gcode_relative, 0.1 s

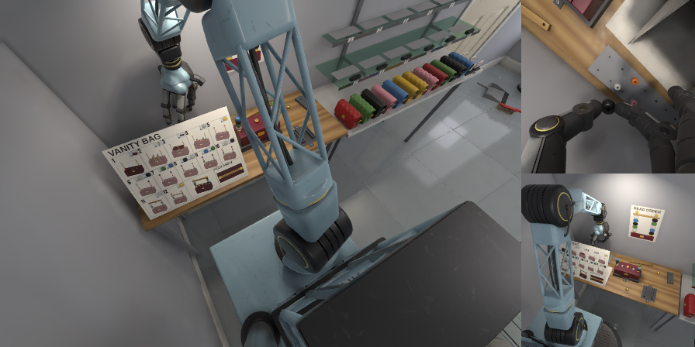R 711 95 216, 8 -1 -100, -63 78 -6, 17, tips 0 -21 175, 30 95 176, 0 19 178, -30 95 176. Camera -1 171 799, 44 -25 -86, -49 -87 0

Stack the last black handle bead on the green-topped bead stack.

G91 G1 X-0.2 Y-25.3 Z10.2 A0.0 B0.1 C-1.0 S1.9
